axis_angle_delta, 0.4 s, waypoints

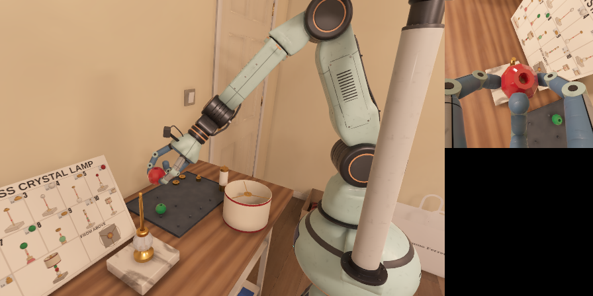R 455 288 279, 34 59 -73, 72 -66 -20, 41, tips 0 -33 136, 26 18 148, 18 -10 95. Base. Camera 13 726 612, 46 -81 -35, -86 -51 7

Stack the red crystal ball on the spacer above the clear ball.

position: 1.4 4.5 -0.8; rotation: -0.39 -0.92 0.01 5.7; gripper: 2.7; thumb: 0.0 0.2 -0.1; index: -0.4 -0.5 -0.1; middle: 0.0 0.0 0.0
base: 0.0 0.0 0.0
